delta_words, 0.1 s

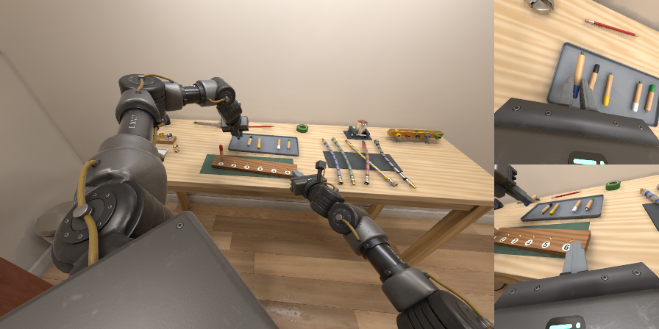R 187 501 537, -20 33 92, 98 0 21, 0. L -38 471 772, 13 83 55, 99 -11 -7, 13. Camera 535, 0 65 76, 100 0 0

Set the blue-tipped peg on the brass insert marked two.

R right 1 down 7 tipnear 1 L up 9 near 2 ccw 7 tipright 5 close 5
